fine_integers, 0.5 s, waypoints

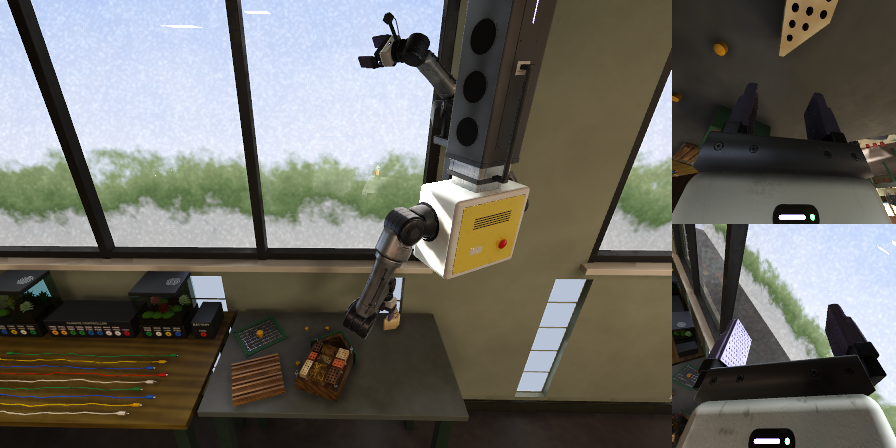R 400 175 1212, 90 44 -1, 36 -72 59, 94. L 267 125 127, 0 0 -100, -88 -48 0, 58. Base. Camera -727 832 1189, 81 -38 -44, -42 -91 0
39950,17533,121179,18394,11193,21154,9400,26702,12540,12661,27025,-15968,-3,5837,0,0,0

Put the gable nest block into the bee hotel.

39956,17530,121173,18384,11197,21158,9400,29844,4329,9988,27088,-15854,12,5837,1,2,0
